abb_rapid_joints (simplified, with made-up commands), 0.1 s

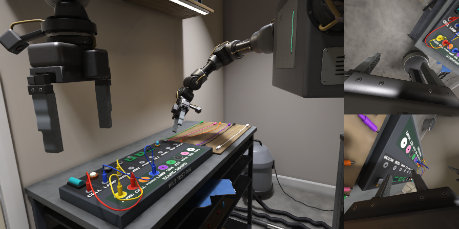R joints 86 56 -124 90 -15 38 -75, 512 -277 118, 3 81 -59, -54 51 67, 52. L joints -48 134 40 108 -65 21 144, 490 400 285, 0 0 -100, 0 -100 0, 110. Torso joints 754. Base. Camera 276 676 364, 26 -95 -19, -97 -25 -5
T_ROB_R: MoveAbsJ [85.8,55.6,-124.1,90.4,-14.6,38.3,-74.8], v10, fine, tool0;
T_ROB_R: g_MoveTo 52.3;
T_ROB_L: MoveAbsJ [-48.4,134.0,40.1,108.2,-65.0,20.8,144.5], v10, fine, tool0;
T_ROB_L: g_MoveTo 110.0;
Set_torso [754.5];
Set_base [0.0,0.0,0.0];

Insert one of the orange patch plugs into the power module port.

T_ROB_R: MoveAbsJ [86.1,54.2,-126.5,82.2,-16.6,48.3,-96.9], v400, fine, tool0;
T_ROB_R: g_MoveTo 69.9;
T_ROB_L: MoveAbsJ [-48.4,134.0,40.1,108.2,-64.9,20.8,144.4], v10, fine, tool0;
